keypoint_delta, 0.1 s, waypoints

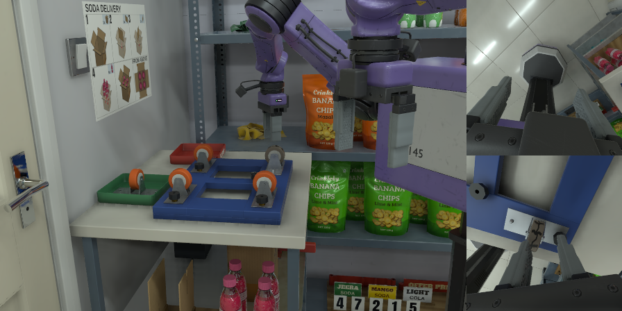R 101 323 1290, 0 100 -1, -32 1 95, 38. L 186 183 634, 0 100 0, -48 0 88, 94. Base. Camera 447, -1 28 96, 100 3 0

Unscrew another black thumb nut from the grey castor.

R513501527471501500529500504 L500500500500500500500500500 B501500499
